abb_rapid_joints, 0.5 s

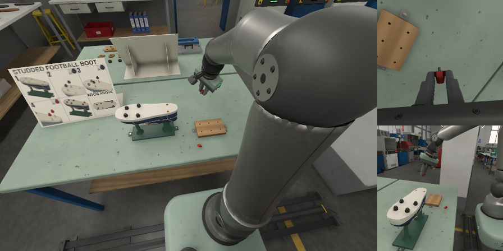R joints -16 4 -20 114 8 43 -134, 515 -12 208, 33 5 -94, 77 57 30, 17. Torso joints 448. Camera 6 138 632, 60 -10 -79, -16 -99 0
MoveAbsJ [-15.9,4.4,-20.1,113.8,8.2,42.9,-134.0], vmax, fine, tool0;
g_MoveTo 16.6;
Set_torso [447.8];

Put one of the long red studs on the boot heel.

MoveAbsJ [-23.0,-4.1,-8.5,126.4,-34.5,24.8,-104.9], vmax, fine, tool0;
g_MoveTo 0.0;
